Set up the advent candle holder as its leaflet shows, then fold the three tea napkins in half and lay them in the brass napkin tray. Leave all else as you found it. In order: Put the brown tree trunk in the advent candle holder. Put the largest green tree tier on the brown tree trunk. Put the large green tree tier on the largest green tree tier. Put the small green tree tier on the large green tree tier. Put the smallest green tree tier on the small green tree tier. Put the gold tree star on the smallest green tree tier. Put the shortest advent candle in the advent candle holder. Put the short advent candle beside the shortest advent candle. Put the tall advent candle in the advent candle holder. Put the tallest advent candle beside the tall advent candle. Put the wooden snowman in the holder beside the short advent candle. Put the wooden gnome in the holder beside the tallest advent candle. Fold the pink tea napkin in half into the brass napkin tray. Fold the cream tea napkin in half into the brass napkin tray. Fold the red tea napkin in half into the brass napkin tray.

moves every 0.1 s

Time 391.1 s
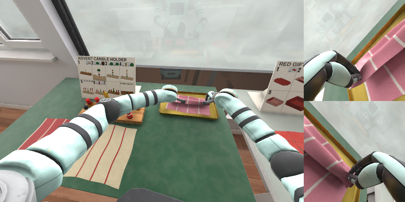C546 R585633372503599516518484597000t514538602i517549605m503547604e595590270 L529633382503599516482516403000t513462602i515452605m503453605e459579315 E515538

R498503490495501500500 L498503491495501500500
R498503490496501501500 L498503492495501501500
R498503490496501501500 L498503492495501501500
R498503490495500501500 L498503491496501501500
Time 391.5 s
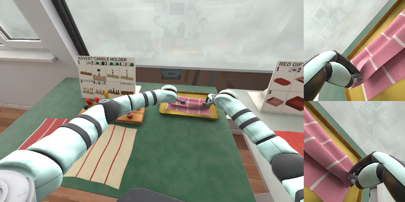C546 R585635368502600509519490598000t514538602i517549605m503547604e596591268 L528636379502600509481509402000t513462602i515452605m503453605e458579315 E515538

R498503491495500501500 L498503492496500501500
R498503491496500501500 L499504492495500501500
R498504491496500501500 L499504493495500501500
R499504493496500501500 L498504494
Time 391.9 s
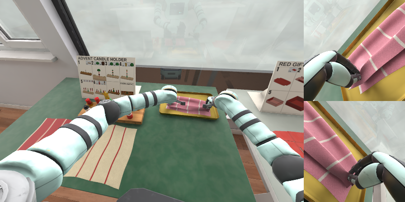C546 R584638364500600503519497598000t514538602i517549605m503547604e596592267 L528638376500600502480502402000t513462602i515452605m503453605e459580315 E515538

R499504495497500500500 L499504495498500500500
R499503497498500500500 L499503497498500500500
R499502498 L499502499
L499500499
